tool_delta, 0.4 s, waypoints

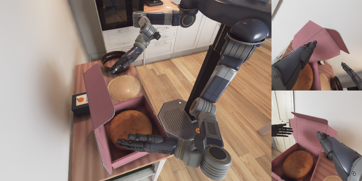R -38 416 480, 0 82 -57, -85 -30 -43, 30, tips 56 104 74, 27 144 97, 4 153 103, -17 143 100, -40 123 85. L 5 425 232, -44 8 90, 88 -17 44, 30, tips 56 -104 74, 27 -144 97, 5 -154 102, -18 -144 98, -40 -123 85. Base. Camera 694, -3 74 67, 100 4 0

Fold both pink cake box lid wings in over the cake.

R478545477484545548499i500500499m500500500r500503496l501499501 L544468451542504485501t500500500i500500500m500500500r500500500l500500500 B500500500
